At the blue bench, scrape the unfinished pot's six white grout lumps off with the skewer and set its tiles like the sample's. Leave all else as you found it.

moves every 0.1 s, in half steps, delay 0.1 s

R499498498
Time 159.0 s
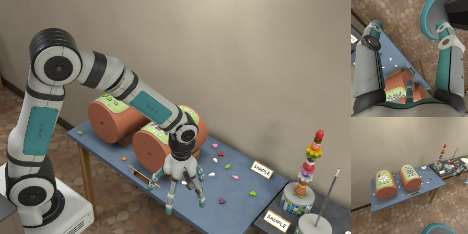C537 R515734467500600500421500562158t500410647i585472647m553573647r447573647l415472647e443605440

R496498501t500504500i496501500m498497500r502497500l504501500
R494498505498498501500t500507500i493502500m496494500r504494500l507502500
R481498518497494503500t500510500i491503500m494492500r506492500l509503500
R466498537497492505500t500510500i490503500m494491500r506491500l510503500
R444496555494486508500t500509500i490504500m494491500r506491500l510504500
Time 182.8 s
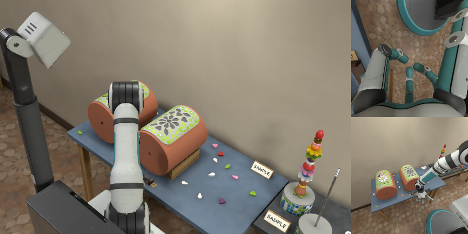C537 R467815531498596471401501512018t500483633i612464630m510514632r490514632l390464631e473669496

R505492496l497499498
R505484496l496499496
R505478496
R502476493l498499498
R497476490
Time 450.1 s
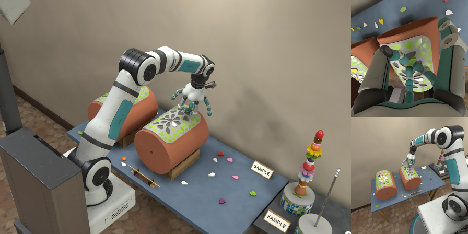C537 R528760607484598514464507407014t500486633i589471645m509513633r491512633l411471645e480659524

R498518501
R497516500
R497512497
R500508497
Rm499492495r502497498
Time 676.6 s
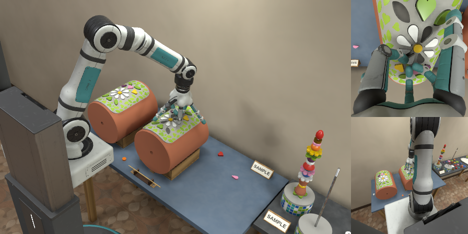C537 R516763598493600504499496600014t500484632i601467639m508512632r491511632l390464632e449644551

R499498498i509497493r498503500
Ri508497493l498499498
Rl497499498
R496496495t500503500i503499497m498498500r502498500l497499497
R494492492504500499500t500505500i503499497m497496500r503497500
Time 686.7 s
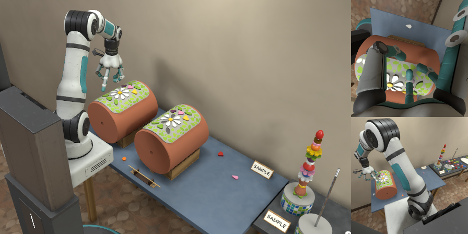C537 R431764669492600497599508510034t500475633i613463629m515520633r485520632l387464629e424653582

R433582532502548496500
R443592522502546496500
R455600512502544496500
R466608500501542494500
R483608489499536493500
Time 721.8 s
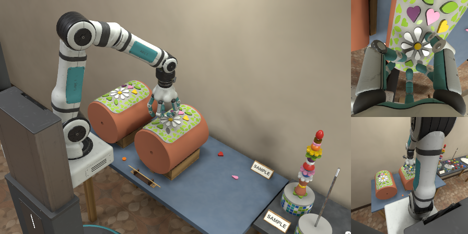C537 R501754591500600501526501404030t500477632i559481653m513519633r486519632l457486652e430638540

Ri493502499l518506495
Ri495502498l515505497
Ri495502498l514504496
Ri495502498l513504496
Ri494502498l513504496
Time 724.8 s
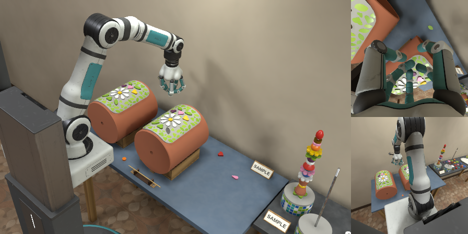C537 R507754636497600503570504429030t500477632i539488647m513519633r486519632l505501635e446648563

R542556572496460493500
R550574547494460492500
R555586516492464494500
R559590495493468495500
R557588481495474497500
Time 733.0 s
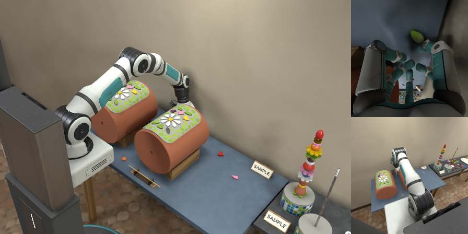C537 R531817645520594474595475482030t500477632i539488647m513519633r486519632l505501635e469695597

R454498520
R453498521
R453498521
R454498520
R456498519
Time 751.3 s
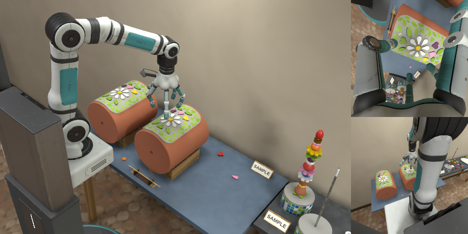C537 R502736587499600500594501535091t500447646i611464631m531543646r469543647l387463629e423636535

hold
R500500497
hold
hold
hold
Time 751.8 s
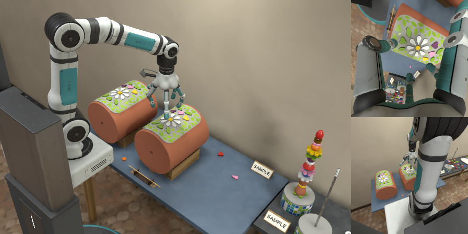C537 R502736587500600500594500535091t500447646i611464631m532543646r469543647l387463629e423636535

hold
hold
hold
hold
hold
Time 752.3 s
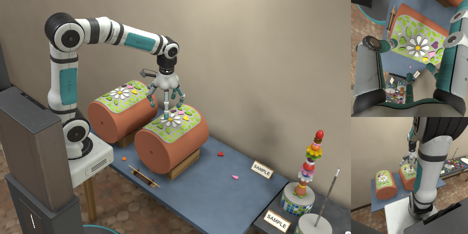C537 R502736587500600500594500535091t500447646i611464631m532543646r469543647l387463629e423636535

done
